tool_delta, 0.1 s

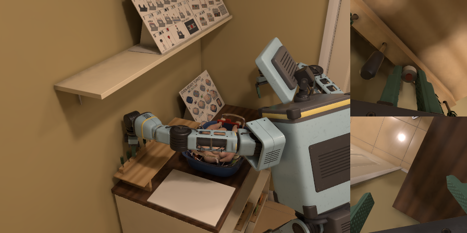R 535 871 1764, 19 96 -22, -98 16 -15, 110. L -285 959 1331, -10 99 1, 9 2 -100, 22. Base. Camera 1097, -3 49 87, 100 7 0

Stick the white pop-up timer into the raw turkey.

L500500500500500500497 B500500500
